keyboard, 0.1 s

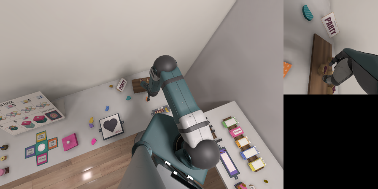R 46 937 457, 30 86 40, -80 0 60, 21, tips 15 22 124, 15 72 125, 6 43 74. Base. Head 31 69. Camera 984, 0 93 36, 100 0 0

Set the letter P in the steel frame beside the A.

> f3 x6
